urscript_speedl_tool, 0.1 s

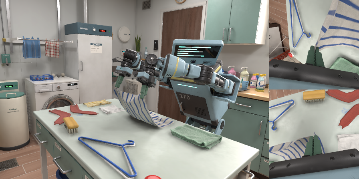R -99 214 1175, -35 89 -29, -65 -1 76, 1. L 51 238 999, -21 87 -45, 68 46 57, 2. Base. Camera 1300, 1 20 98, 100 -3 0

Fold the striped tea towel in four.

speedl(in_tool([0.049, 0.000, 0.038, -0.01, 0.07, 0.00]), a=5) # right
rq_move(248) # right
speedl(in_tool([0.006, -0.040, 0.032, 0.12, 0.06, 0.01]), a=5) # left
rq_move(255) # left
set_base([0.000, 0.000, 0.00])
